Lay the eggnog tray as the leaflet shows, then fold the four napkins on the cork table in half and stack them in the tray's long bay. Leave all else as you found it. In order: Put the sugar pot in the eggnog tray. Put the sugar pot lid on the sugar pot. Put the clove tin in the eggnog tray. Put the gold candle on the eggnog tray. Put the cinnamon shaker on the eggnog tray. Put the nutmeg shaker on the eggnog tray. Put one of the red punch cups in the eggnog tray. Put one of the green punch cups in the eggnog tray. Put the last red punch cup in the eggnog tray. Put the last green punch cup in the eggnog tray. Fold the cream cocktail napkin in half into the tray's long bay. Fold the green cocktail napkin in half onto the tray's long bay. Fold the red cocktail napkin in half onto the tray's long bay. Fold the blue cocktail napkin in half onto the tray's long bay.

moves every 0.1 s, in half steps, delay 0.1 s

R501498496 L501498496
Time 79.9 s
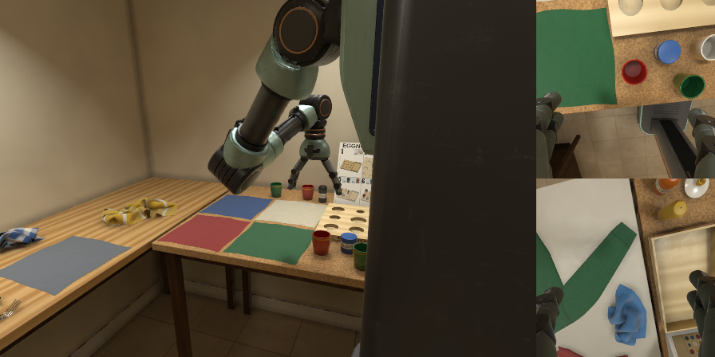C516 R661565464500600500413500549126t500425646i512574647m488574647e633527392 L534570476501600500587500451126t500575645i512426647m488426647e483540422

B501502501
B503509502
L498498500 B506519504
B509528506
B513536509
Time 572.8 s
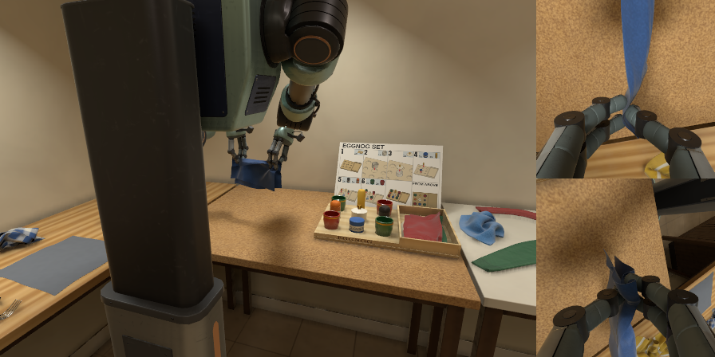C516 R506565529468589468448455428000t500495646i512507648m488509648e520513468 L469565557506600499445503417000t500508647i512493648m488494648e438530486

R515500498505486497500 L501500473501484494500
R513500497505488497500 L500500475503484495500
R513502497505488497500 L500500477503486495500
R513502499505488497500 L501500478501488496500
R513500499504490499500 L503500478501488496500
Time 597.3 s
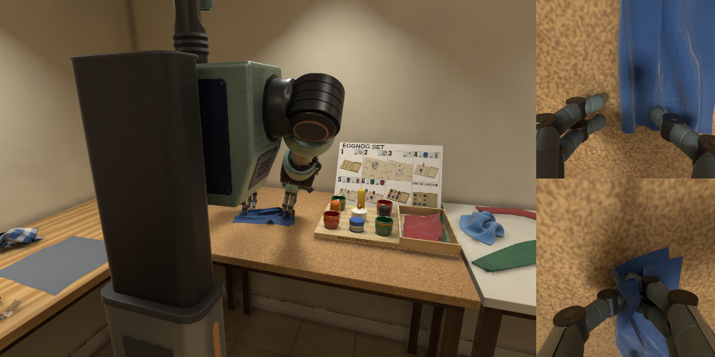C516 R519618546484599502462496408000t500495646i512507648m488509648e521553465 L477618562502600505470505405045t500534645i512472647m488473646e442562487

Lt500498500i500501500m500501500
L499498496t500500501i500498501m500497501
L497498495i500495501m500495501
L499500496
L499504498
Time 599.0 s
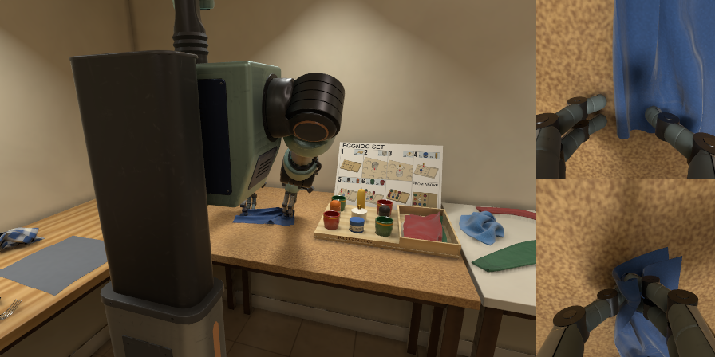C516 R519618545484599502462496407000t500495646i512507648m488509648e521552465 L477621562502600504470505405037t500528646i512473647m488474647e442562487

L501502504t500494500i500505500m500505500
L501502504i500505500
L501502504t500497499i500502499m500502499
L501502504t500492498i500505499m500505499
L500502506t500497499i500502500m500502500
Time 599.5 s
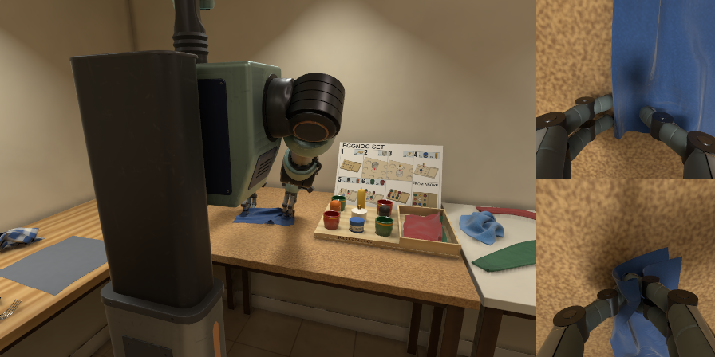C516 R519618545484599502462496408000t500495646i512507648m488509648e521552465 L477621563502600504471505405026t500523646i512480647m488480647e442560489

Lt500494498i500504499m500504499
L499500504t500493498i500505499m500505499
L501500504t500495499i500504499m500504499
Li500502500m500502500
L501498502t500500501
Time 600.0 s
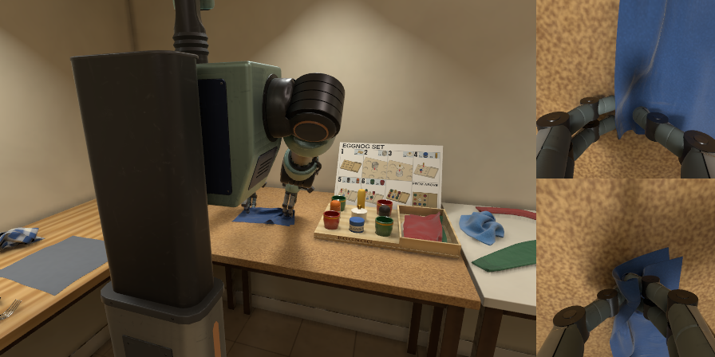C516 R519618546484599502462496408000t500495646i512507648m488509648e521552465 L477621565502600505471505405013t500515643i512485645m488485645e442558490

L501498502t500501501
L501498504t500502501i500499501m500499501
hold
hold
Lt500501501
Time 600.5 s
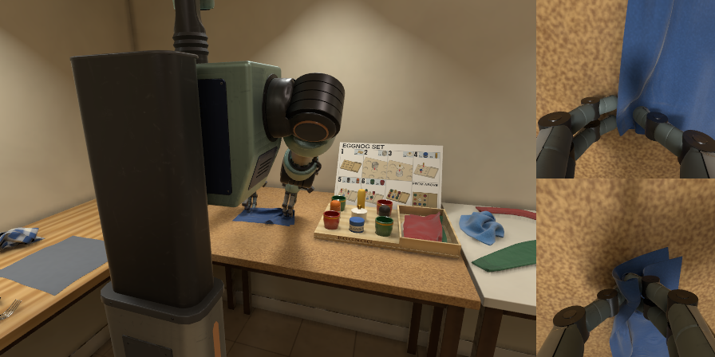C516 R519618546484599502462496408000t500495646i512507648m488509648e521552465 L478621567502600505470505405015t500517644i512485646m488485646e442557492

hold
Lt500500501
Lt500496499i500503499m500503499
L500502500t500493498i500506498m500506498
L500502502t500493497i500506498m500506498
L501500502t500494498
L501500502t500496499i500503499m500503499
hold
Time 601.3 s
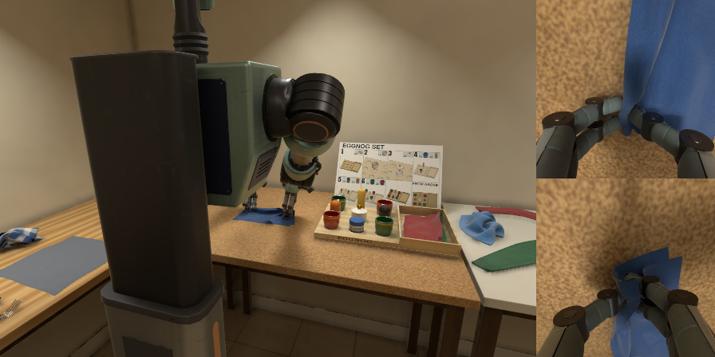C516 R519618546484599502462496408000t500495646i512507648m488509648e521552465 L478622567502600505470505405004t500511643i512490645m488489645e442556493

L499498498i500502500m500503500
L499498498t500497500i500502500
hold
Lt500497499i500503499m500504498
Lt500496499m500505498
hold
Li500502500
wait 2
Lm500505499
L499496498t500496499
